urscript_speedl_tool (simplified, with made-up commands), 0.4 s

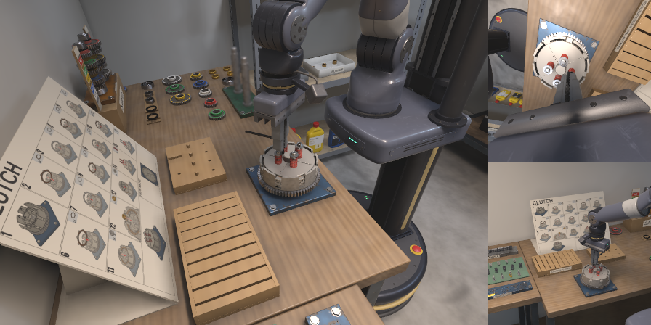R 46 344 485, 0 100 -1, -59 -1 -81, 4. Base. Camera 1344, -5 63 78, 100 8 0

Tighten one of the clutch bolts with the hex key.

speedl(in_tool([0.004, 0.003, 0.000, 0.01, 0.00, 1.20]), a=5)
rq_move(254)
set_base([0.000, 0.000, 0.000])
